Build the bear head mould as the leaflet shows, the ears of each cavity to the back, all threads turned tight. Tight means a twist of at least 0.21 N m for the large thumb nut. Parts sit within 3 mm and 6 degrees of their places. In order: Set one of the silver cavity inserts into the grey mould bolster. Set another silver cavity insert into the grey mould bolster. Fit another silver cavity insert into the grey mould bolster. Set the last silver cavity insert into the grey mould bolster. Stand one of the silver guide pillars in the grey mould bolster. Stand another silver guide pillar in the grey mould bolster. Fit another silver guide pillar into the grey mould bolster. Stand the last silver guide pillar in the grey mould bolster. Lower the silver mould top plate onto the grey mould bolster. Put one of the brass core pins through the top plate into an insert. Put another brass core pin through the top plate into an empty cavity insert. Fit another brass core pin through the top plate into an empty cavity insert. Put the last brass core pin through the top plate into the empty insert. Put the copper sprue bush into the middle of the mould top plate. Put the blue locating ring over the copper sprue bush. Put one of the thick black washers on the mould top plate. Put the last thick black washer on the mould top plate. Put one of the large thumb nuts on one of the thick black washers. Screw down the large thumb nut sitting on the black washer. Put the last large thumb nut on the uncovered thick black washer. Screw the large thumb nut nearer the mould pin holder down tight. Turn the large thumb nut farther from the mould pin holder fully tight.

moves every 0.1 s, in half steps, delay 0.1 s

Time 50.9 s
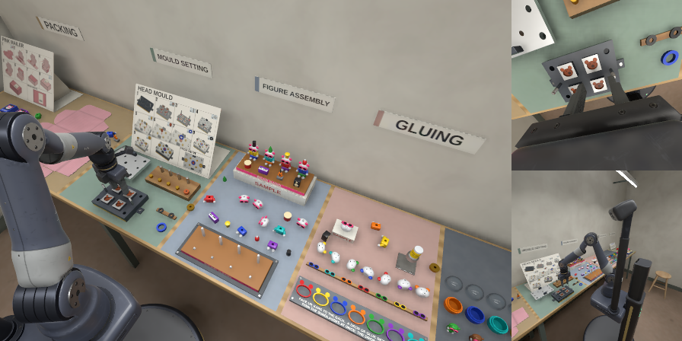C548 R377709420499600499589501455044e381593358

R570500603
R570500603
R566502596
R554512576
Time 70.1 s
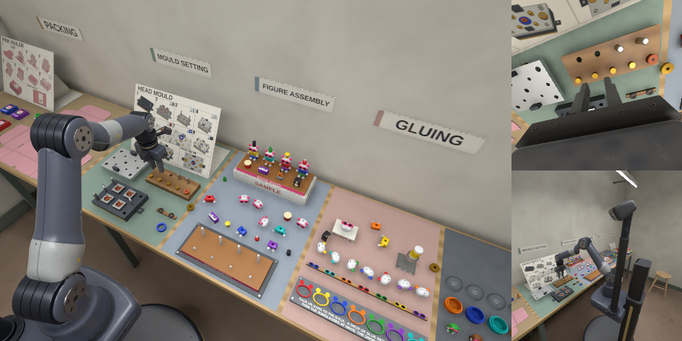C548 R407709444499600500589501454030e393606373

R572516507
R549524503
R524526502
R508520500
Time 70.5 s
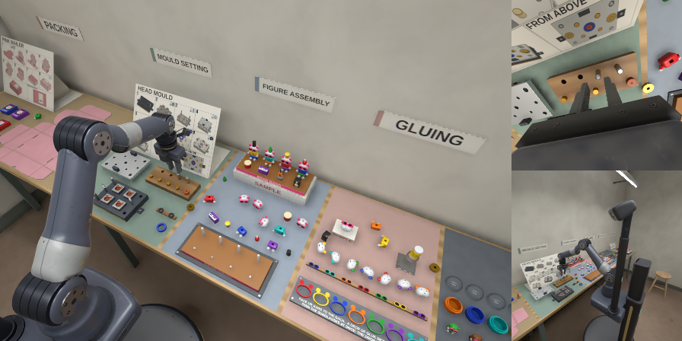C548 R421713446499600500589501454030e401610376

R502508499
hold
hold
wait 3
R500510498
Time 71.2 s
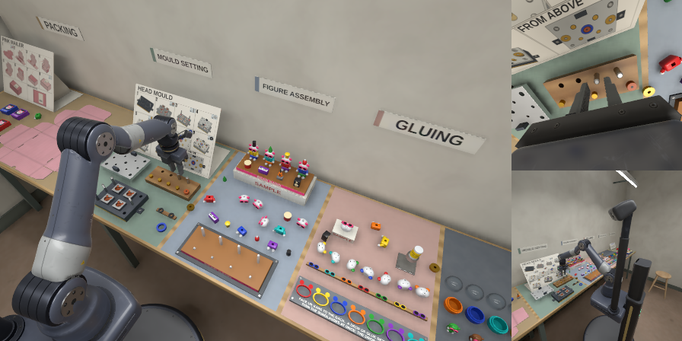C548 R422715446500600500589500454030e402612377

R500522498
R501528496
R501526496
R501518496
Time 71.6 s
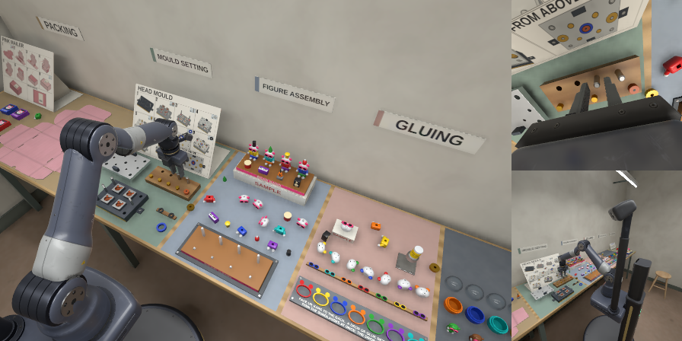C548 R422719446500600500589500454030e402614379

R500510498
R500504498
hold
hold
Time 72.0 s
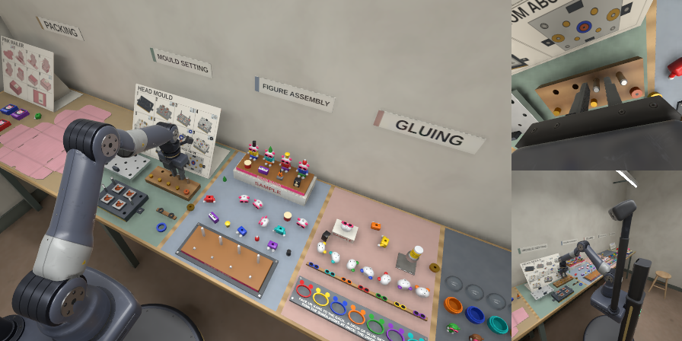C548 R422722446500600500589500454030e403615380

R500498498500498500470
hold
hold
hold
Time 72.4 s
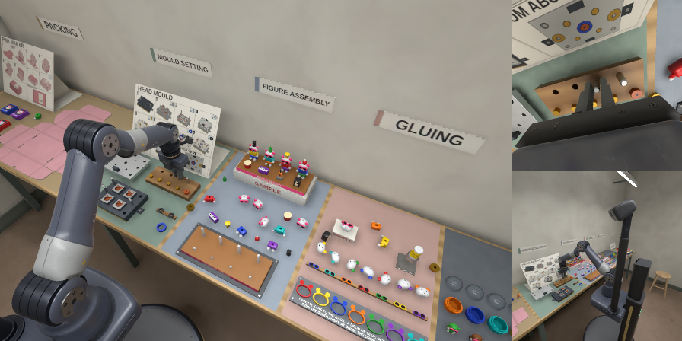C548 R422722446500600500589500455012e403615380

hold
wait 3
R499486498
R499470498
R497442495
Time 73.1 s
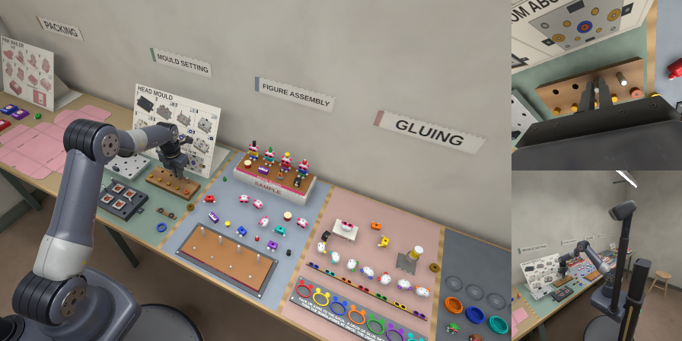C548 R422721446500600500589500455011e403615379

R491418488
R474416471
R455430454
R435458435
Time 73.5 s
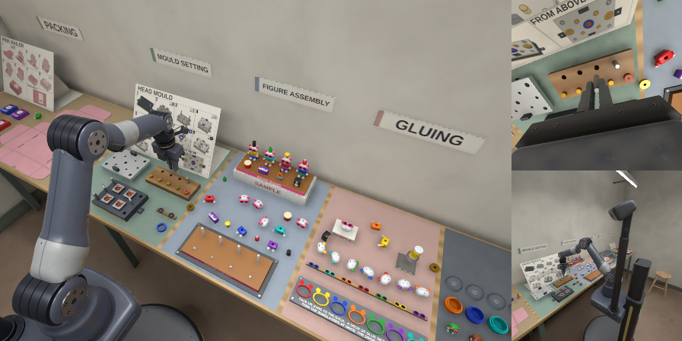C548 R419706443500600500589500455011e400606372

R420484420
R412496411
R411496409
R409498409
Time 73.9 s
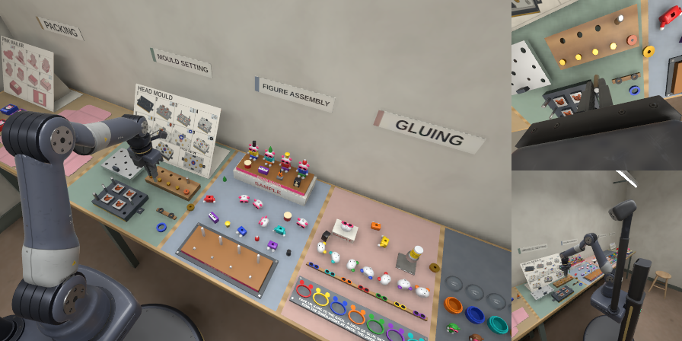C548 R402701427500600500589500455011e391594359

R412500411
R426506423
R442518439
R462542462
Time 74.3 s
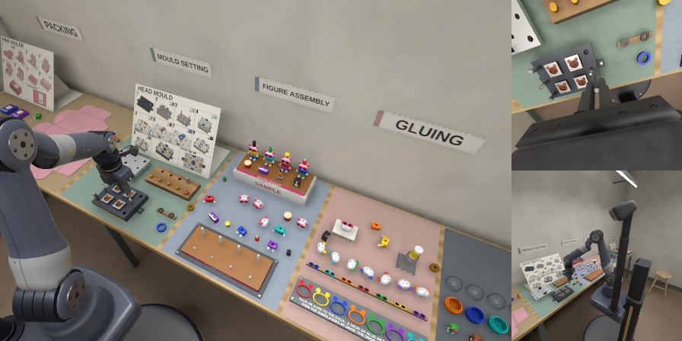C548 R384702408500600500589500455011e383587346

R480560481
R494552492
R499530496
R500512498
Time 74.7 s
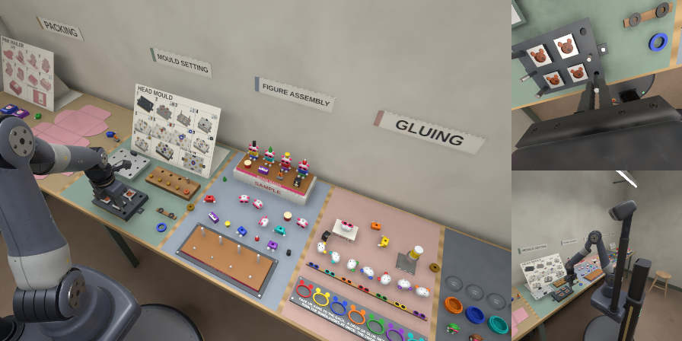C548 R378713403500600500589500455011e381589350

hold
hold
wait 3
R502504499
R502508499
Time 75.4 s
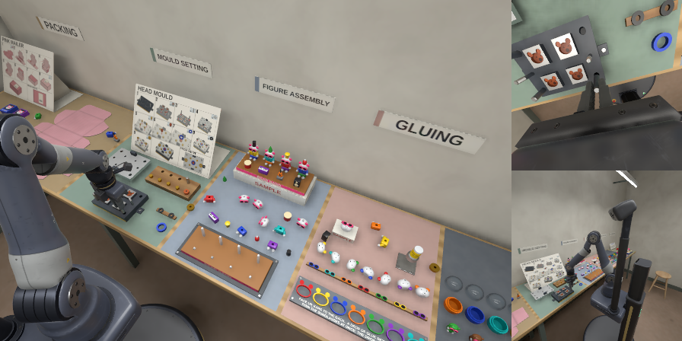C548 R378714403500600500589500455011e381589351

R502510500
R500510500
R500512498
R501514496
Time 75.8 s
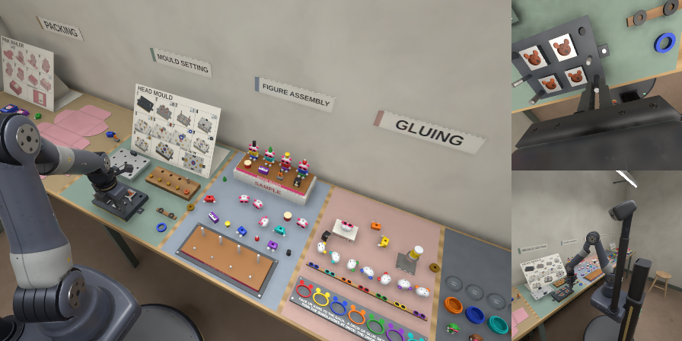C548 R378717403500600500589500455011e381590353

R500516498
R500516498
hold
hold
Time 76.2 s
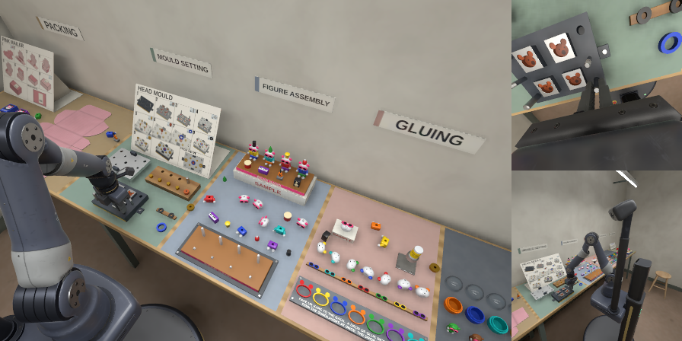C548 R378720403500600500589500455011e380592356

R500502498500500500510
hold
hold
hold
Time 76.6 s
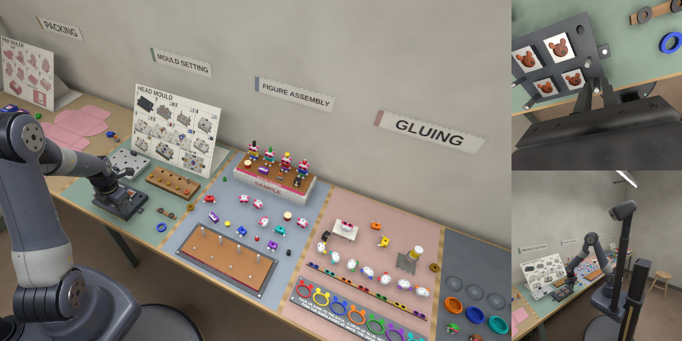C548 R378721403500600500589500455021e380592356

R502496499
R502488499
R502476499
R506456501
R514444510
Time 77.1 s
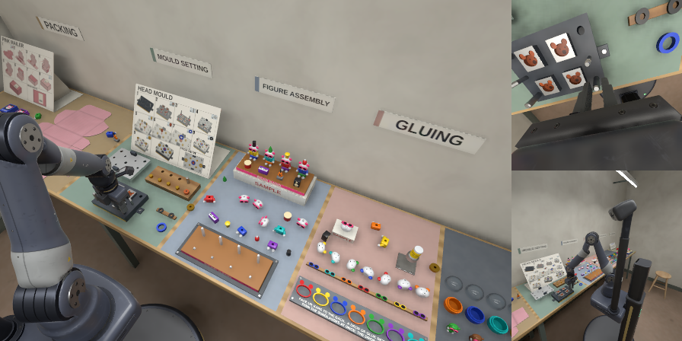C548 R378718403500600500589500455021e381591354

R532456522
R549476534
R571492548
R587498558500500500509
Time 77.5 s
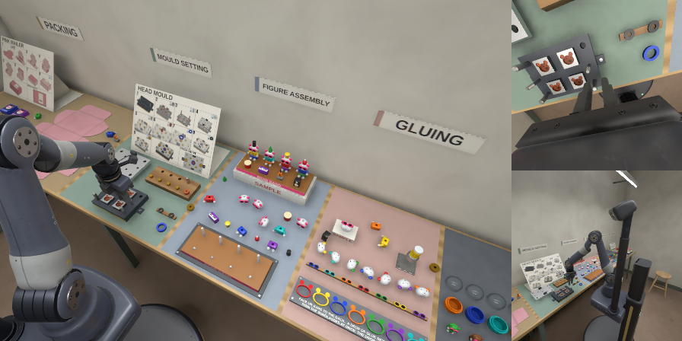C548 R385709408500600500589500455021e384589350

R596500564
R599500569
R599500569
R597500566500502498500
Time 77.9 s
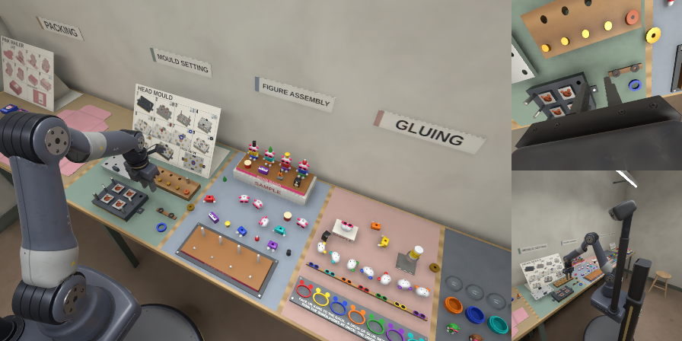C548 R405709422499600500589501455030e393595360

R592500563
R583502557
R566512544
R546524531
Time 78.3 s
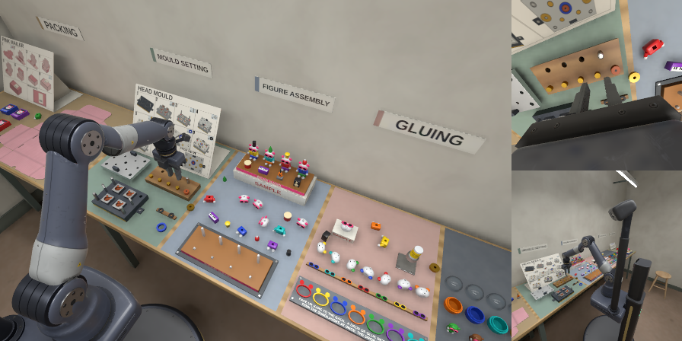C548 R425709436499600499589500454030e403604369

R527526517
R511522505
R502512499
hold
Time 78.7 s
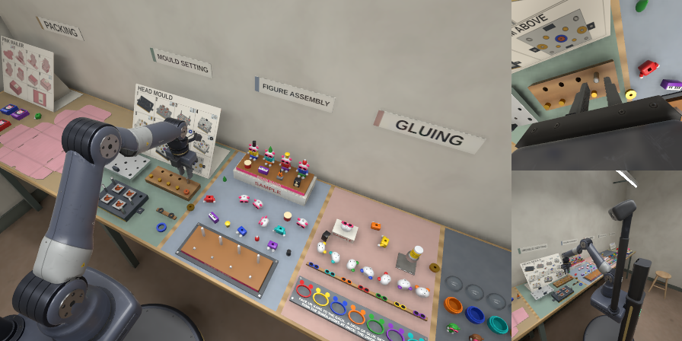C548 R432714441500600500589500454030e407611374

hold
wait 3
R498498500
hold
hold
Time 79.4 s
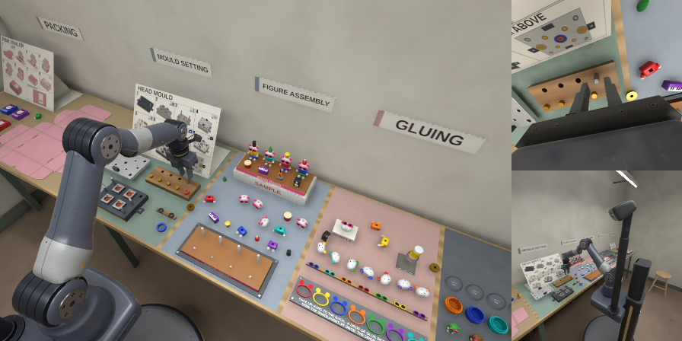C548 R432715441500600500589500454030e407611375

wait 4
R500510498
R500522498
R501526496
R501524496
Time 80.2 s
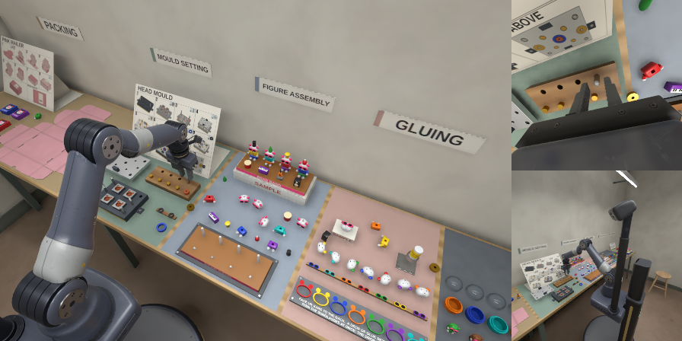C548 R432718441500600500589500454030e407612376

R500520498
R499510498
R499502498
hold
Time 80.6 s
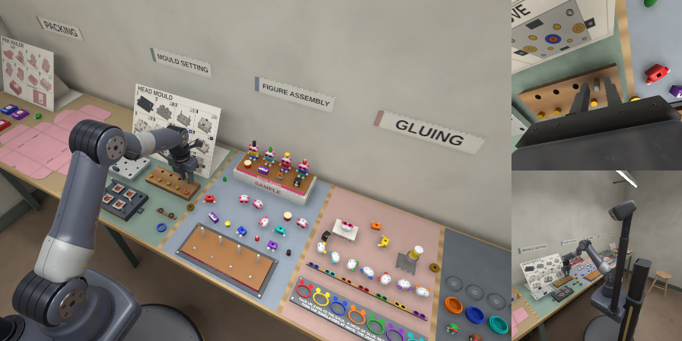C548 R432722441500600500589500454030e408614377

R500500498500500500470
hold
R500498498
hold
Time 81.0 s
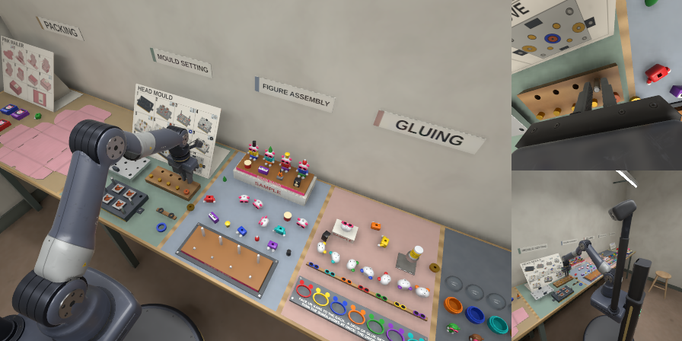C548 R432722441500600500589500454015e408614377

hold
hold
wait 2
R500488498
R500476498
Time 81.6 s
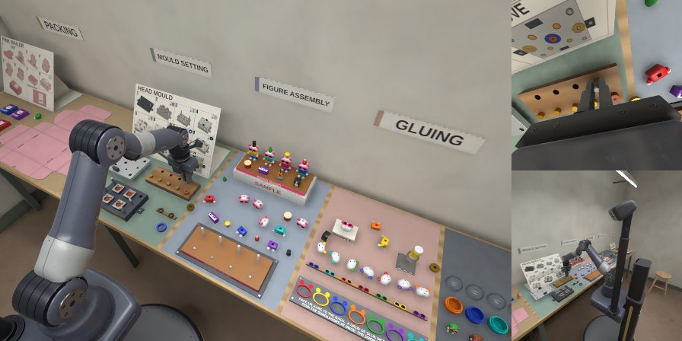C548 R432722441500600500589500454011e408614377

R497454497
R493438494
R478446489
R459466482
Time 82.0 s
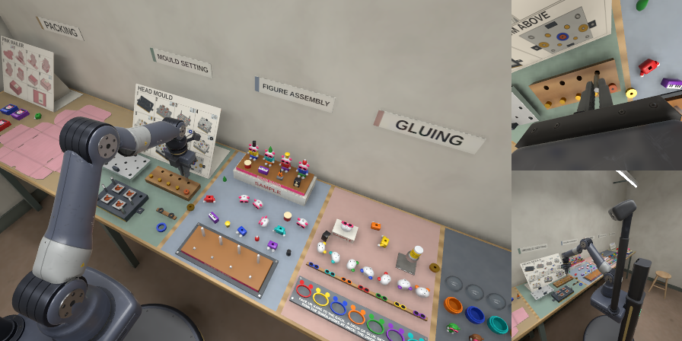C548 R431712440500600500589500454011e406610374

R435482472
R417492462
R403498457
R398498455
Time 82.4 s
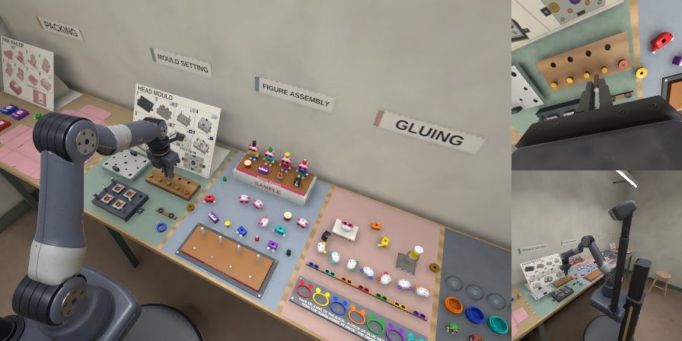C548 R415709434500600500589500454011e399602368

R399498456
R407500458
R428510466
R450520476
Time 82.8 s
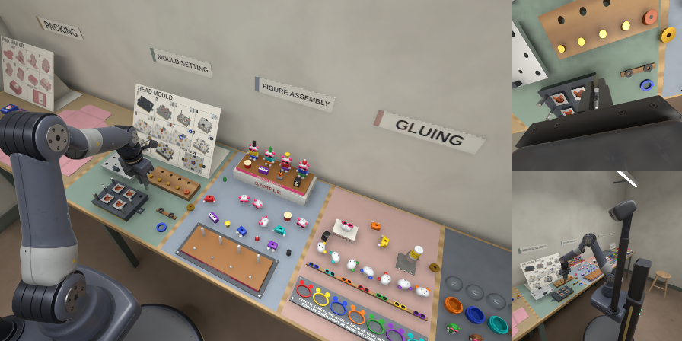C548 R394709425501600500589499454011e388596362

R471524485
R487522493
hold
R500502498
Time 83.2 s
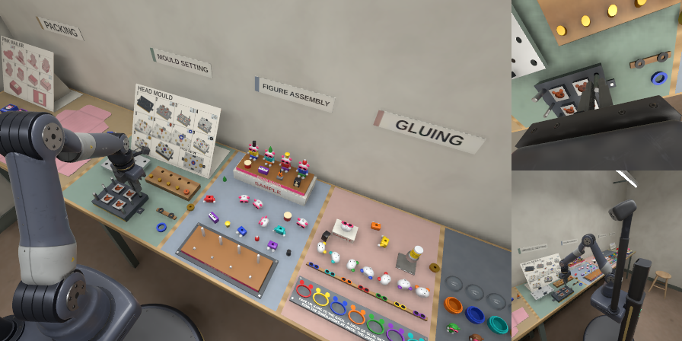C548 R388714423500600499589500454011e385596363

hold
hold
hold
hold
R502500499
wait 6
R500500498
R500504498501500502500
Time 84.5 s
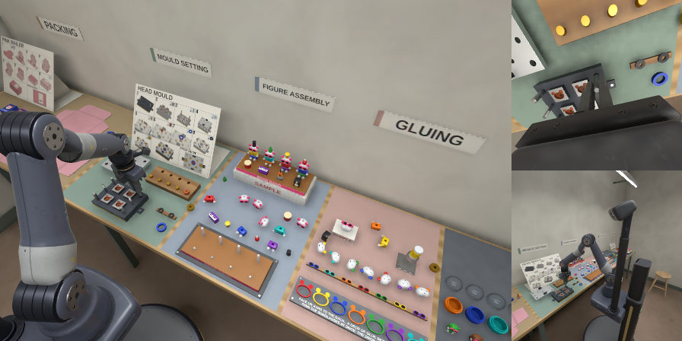C548 R388715423500600499589500454011e385597363

R500508498
R500510498
R500512498
R500514498
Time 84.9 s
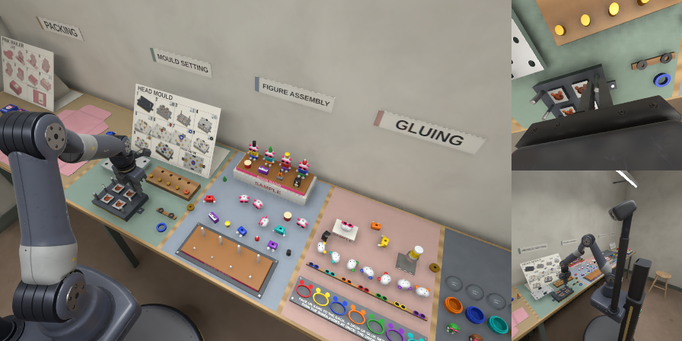C548 R388717423499600500589501454011e385597364

R500514498
R500514498
hold
hold
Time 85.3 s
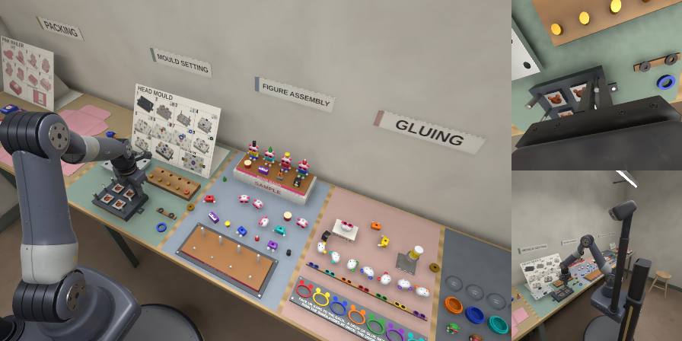C548 R388720423499600500589501454011e386599366

R501502496500500500510
hold
hold
hold
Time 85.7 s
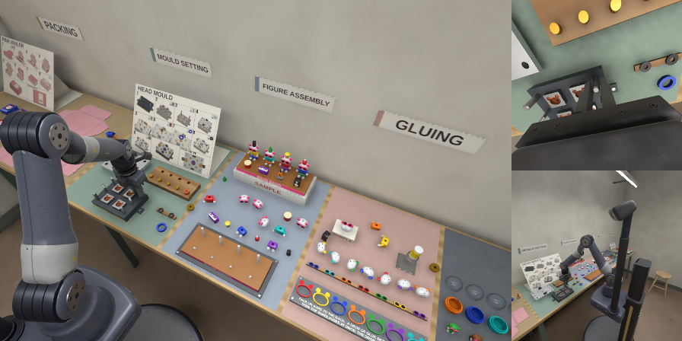C548 R388720422499600500589501454021e386599366

R502496500
R502486500
R500472500500498500500
R495454503500488500500
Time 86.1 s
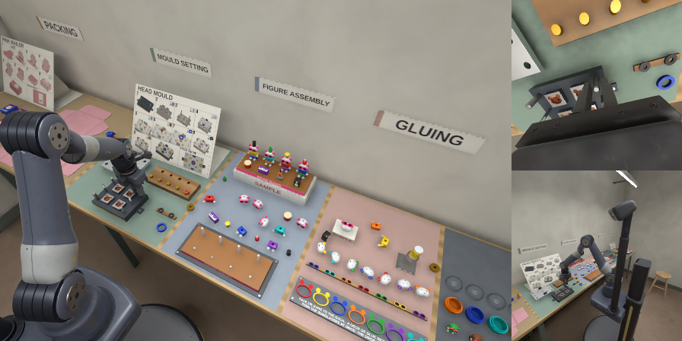C548 R388719423499600500589501454021e386599366

R489446510500474500500
R476462523500454500500
R460484538500436500500
R443496557500426500500
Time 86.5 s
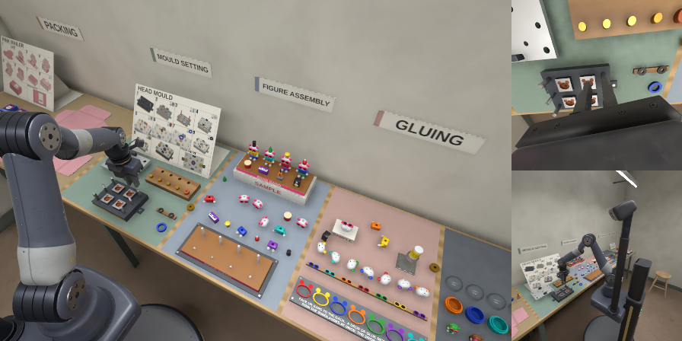C548 R384710427499600500598501480021e384596362

R431498566500422500509
R423500574500420500500
R423500574502422500500
R428500571502422500500
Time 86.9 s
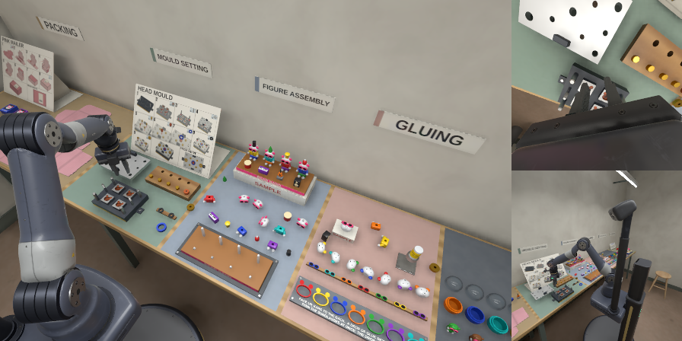C548 R368710442500600499593501538030e377603371

R433502564500422500500
R449518550500428500500
R465530533502438500500
R481532518502460500500
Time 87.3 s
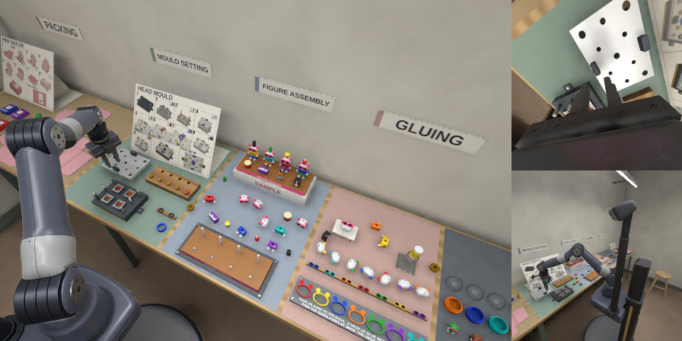C548 R355712455500600499558501582030e370614380

R492526508502480500500
R498514501
hold
hold
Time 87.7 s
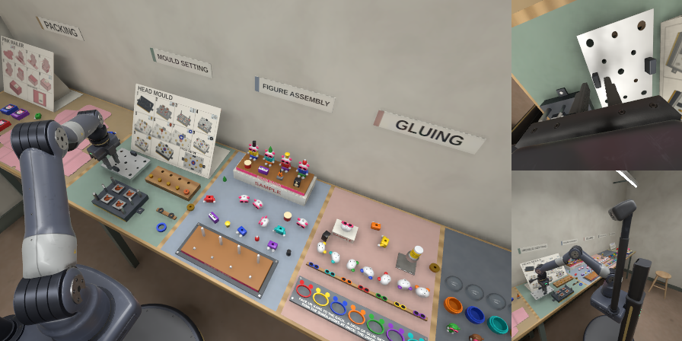C548 R353717457500600500545500589030e368619384

R503498497500500500500
hold
hold
R500498498
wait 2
R500510498
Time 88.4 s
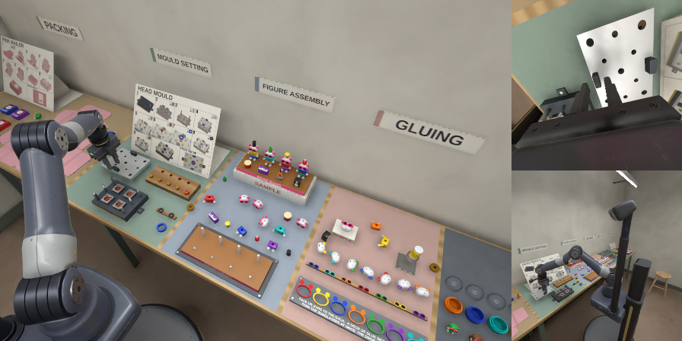C548 R353717457500600500545500589030e368619384

R500520498
R501526496
R501524496
R500518498
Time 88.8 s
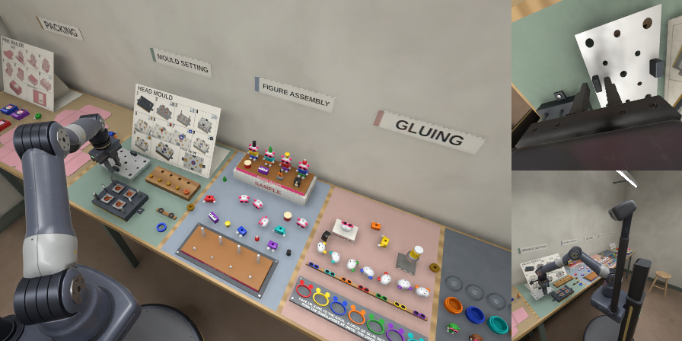C548 R353722457500600500546500589030e368621385

R502510499
hold
hold
R500498498500500500470
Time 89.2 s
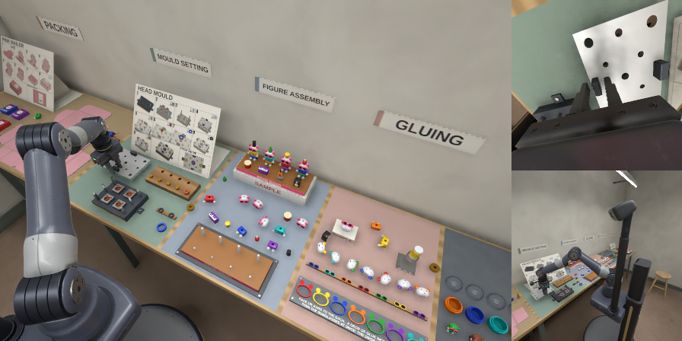C548 R353724457500600500546500589030e367622386

hold
hold
hold
hold
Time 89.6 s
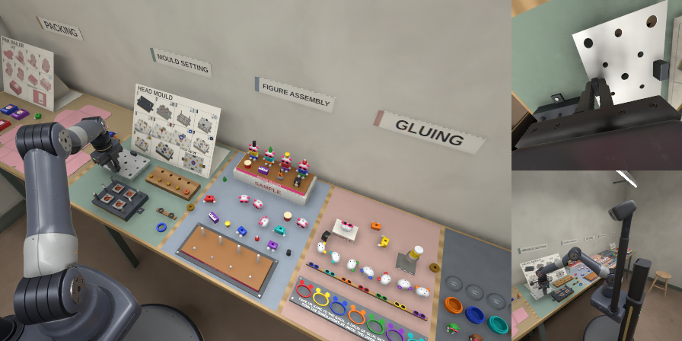C548 R353724457500600500546500589012e367622386

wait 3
R501486494
R503470488
R513436472
R522404452
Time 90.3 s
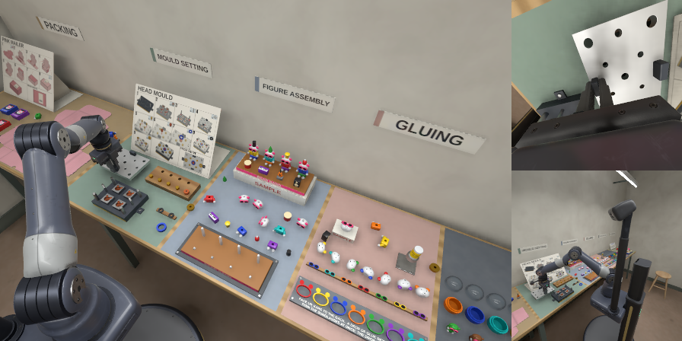C548 R354721455499600498545502589012e368621385

R529398429
R536412410
R539444402
R539474404
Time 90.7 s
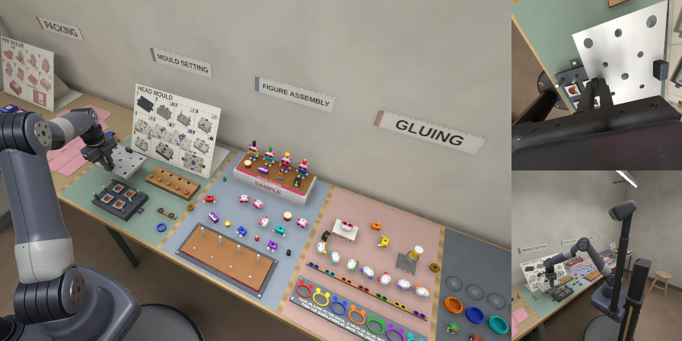C548 R361702438499600499546501589012e372602369

R535498414
R526508432
R516516457
R509518480
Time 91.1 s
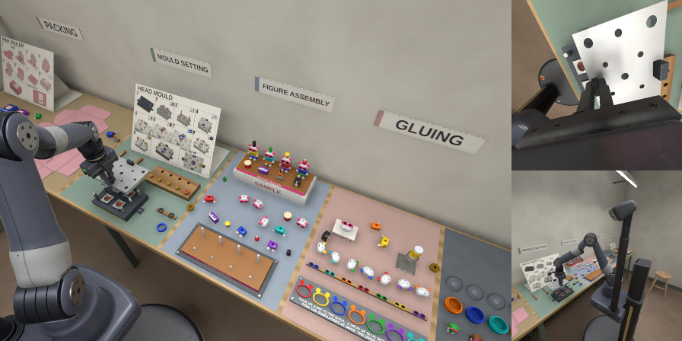C548 R367704422499600499546501589012e376593357

R504510493
hold
hold
R502494499504498499500
hold
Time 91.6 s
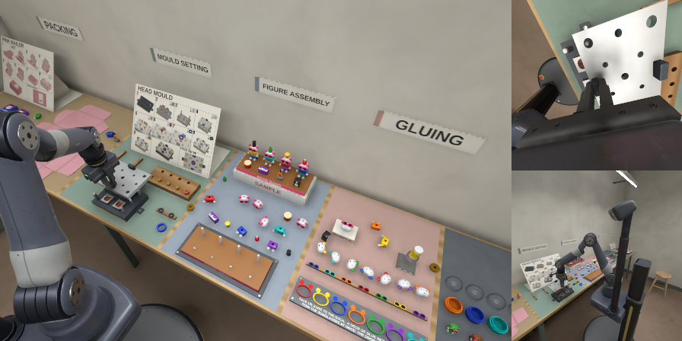C548 R368707420500600499546501589012e376593357

hold
hold
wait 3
R496494491
R491494479
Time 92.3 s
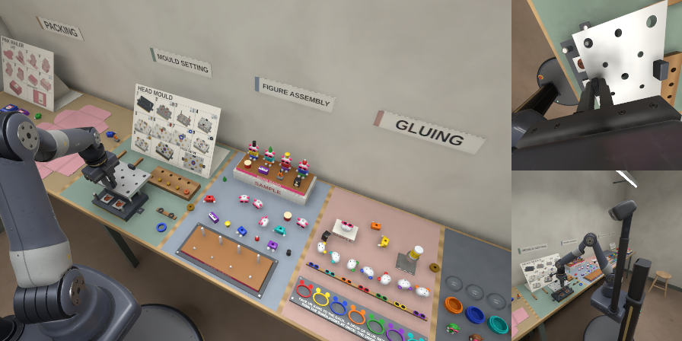C548 R368707420499600499545501589012e376593357

R483492459
R476494447
R480502454
R488508473502500499500
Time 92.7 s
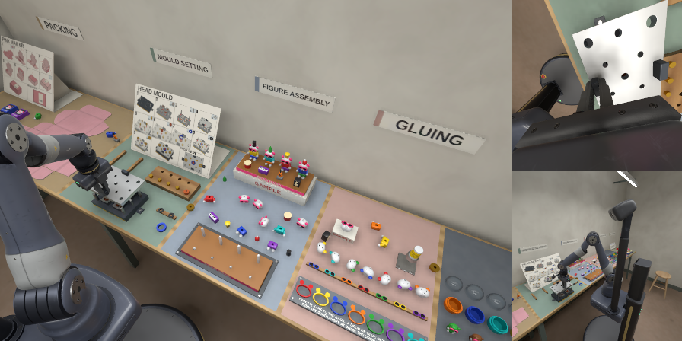C548 R363707411500600499545501589012e375590352

R497504487
R499498496
R500498500
R502504500
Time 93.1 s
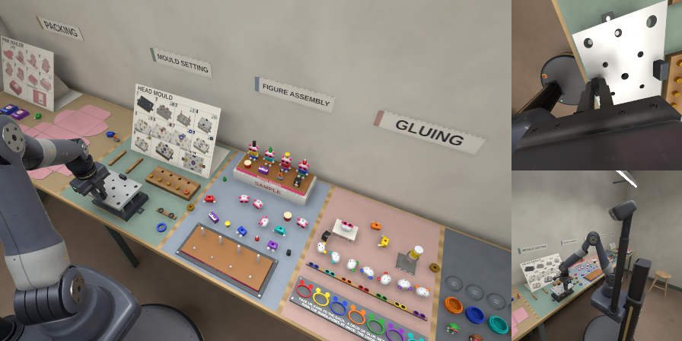C548 R362709409500600499545501589012e374590351

R502510499
R503512497
R502512499
R502514499502500499500
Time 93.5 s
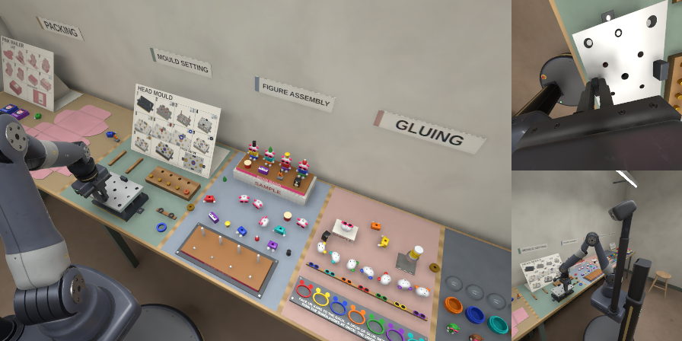C548 R362712409500600500545500589012e374591353

R500514498
R500512498
R502512499
R502512499
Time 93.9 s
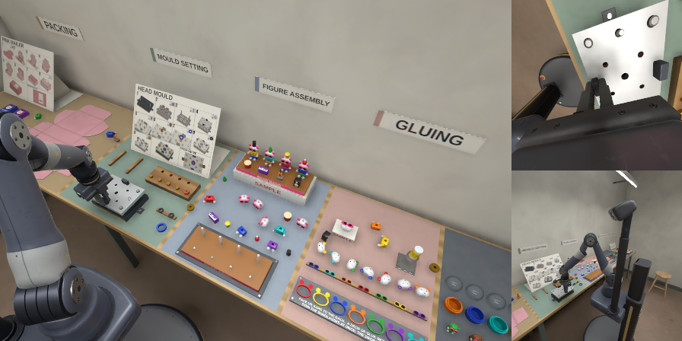C548 R362717409500600500545500589012e373593356

hold
R501498496
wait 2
R500494498502500499500
hold
